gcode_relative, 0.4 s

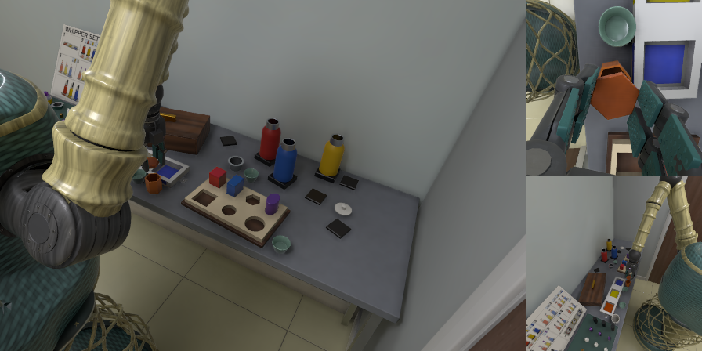R 443 3 127, 4 10 -99, 97 -25 1, 41. Base. Camera -137 -627 765, 71 32 -63, 48 -87 10

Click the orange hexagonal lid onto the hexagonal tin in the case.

G91 G1 X-2.7 Y2.0 Z-6.8 A-0.3 B-0.1 C0.1 S29.9
